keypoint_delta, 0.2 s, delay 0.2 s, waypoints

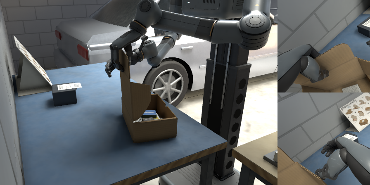R -104 312 1024, -26 41 -88, -96 0 28, 51, tips 17 13 124, 27 81 125, 6 81 124, -16 82 121. L -67 250 873, 1 100 0, 93 0 37, 0, tips 16 -34 123, 24 -48 121, 6 -50 124, -13 -52 123. Base. Camera 1306, 0 38 93, 100 1 0

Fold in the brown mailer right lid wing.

R493497486539500502526500482t500497499i501500499m500500500r500500500 L499500500500500501500500500t506468484i499511494m500511494r501509496
